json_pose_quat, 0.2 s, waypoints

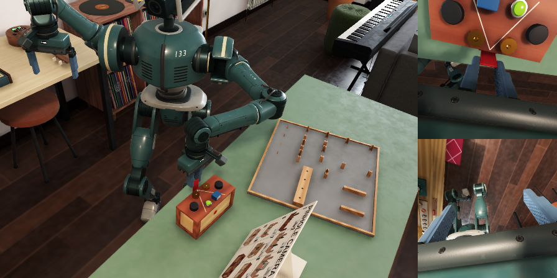R 393 -276 395, 0 0 -100, 0 -100 0, 110. L 517 176 127, 0 0 -100, 83 -56 0, 25. Base. Camera 1289 248 976, -76 -4 -65, -11 99 7
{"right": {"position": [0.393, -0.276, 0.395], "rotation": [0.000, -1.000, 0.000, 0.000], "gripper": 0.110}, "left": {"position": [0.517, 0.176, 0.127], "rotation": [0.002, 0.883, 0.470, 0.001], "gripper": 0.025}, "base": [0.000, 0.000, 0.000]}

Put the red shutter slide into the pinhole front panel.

{"left": {"position": [0.517, 0.176, 0.125], "gripper": 0.000}}
